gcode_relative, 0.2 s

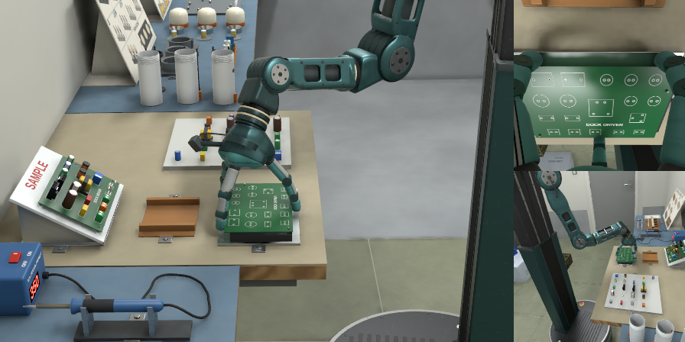R 376 287 14, 5 1 -100, -37 -93 -3, 148, tips 0 -81 153, 68 39 153, -80 46 148. Base. Camera 115 1656 749, 15 -89 -43, -99 -16 -2

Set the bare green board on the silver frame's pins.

G91 G1 X0.3 Y0.3 Z-2.3 A0.0 B0.0 C0.0 S136.5
